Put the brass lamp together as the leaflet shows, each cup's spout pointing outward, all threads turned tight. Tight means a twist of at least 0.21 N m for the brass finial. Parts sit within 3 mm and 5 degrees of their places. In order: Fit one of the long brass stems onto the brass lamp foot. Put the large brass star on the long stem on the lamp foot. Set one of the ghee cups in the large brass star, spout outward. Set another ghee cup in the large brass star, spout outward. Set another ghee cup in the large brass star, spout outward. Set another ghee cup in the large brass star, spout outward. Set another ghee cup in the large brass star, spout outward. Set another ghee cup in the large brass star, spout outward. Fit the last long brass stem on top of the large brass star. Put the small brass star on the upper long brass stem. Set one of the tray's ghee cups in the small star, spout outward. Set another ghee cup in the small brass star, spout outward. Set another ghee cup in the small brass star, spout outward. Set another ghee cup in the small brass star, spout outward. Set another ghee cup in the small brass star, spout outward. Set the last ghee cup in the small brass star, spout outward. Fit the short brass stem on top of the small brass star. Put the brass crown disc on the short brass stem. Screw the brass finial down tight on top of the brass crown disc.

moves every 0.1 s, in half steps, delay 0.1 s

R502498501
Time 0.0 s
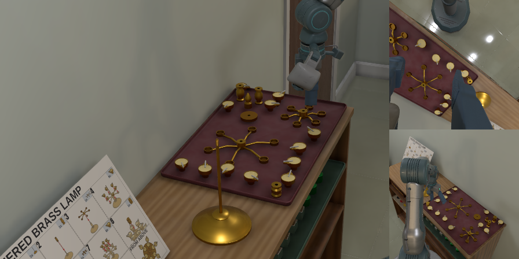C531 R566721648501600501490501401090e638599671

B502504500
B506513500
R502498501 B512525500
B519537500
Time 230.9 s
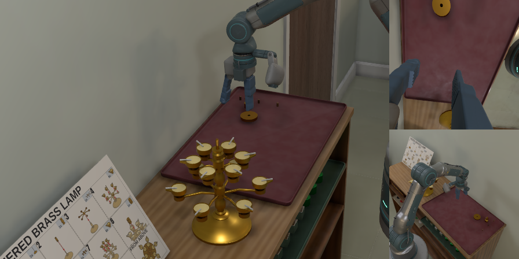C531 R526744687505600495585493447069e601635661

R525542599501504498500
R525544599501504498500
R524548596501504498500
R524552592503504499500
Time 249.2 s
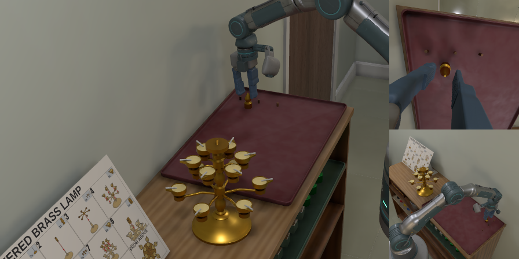C531 R533769746510599492577487437039e590663694

R497526501
R497510501
hold
hold
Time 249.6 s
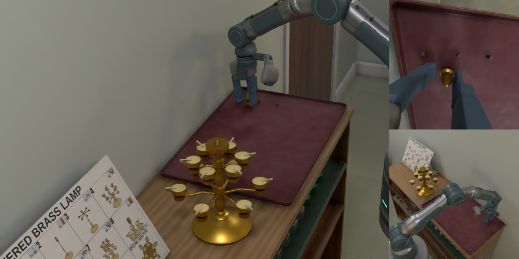C531 R532774746510599492577487437039e589666695

R501496498502500501461
hold
hold
hold
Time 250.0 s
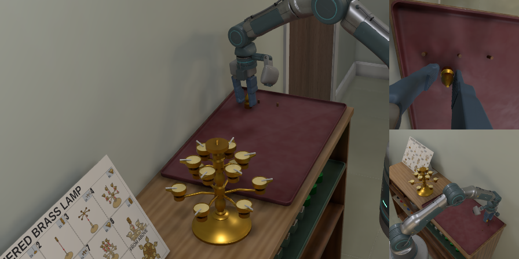C531 R532774746510599493577488437022e589666695

hold
hold
R502472488500496500500
R499446474500490500500
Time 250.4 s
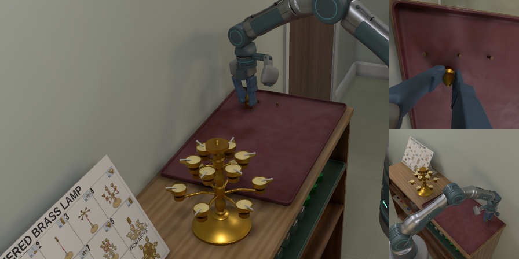C531 R532771745510599493578488439021e590665695

R494428447500478500500
R491432420500468500500
R486438405500464500500
R487442403500462500500
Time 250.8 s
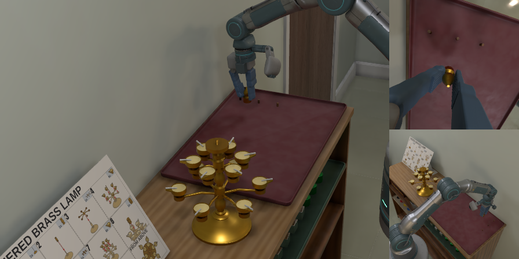C531 R530760732510599495588489454021e592653684

R486448405498462499500
R486450405498460499500
R484454405500462500500
R487454403500462500500
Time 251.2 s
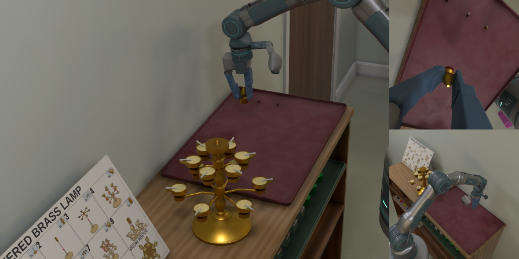C531 R526750713511599498597488480021e594644672

R487454403500462500500
R487454403498460499500
R485454403498462499500
R484454405500462500500
